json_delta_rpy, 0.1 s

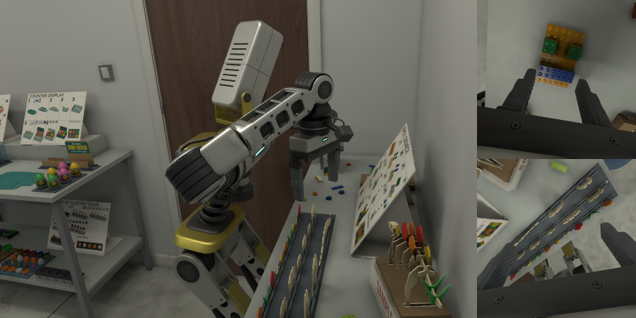R 340 -259 298, 0 0 -100, -41 -91 0, 110. L 223 497 34, 1 0 -100, 99 14 1, 53. Base. Camera 514 -1011 651, -40 85 -34, 92 39 -10

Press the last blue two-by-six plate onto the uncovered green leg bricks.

{"left": {"position": {"x": 7.3, "y": -18.5, "z": 5.2}, "rotation": {"roll": 0.0, "pitch": 0.0, "yaw": 4.4}, "grip": 0.56}}
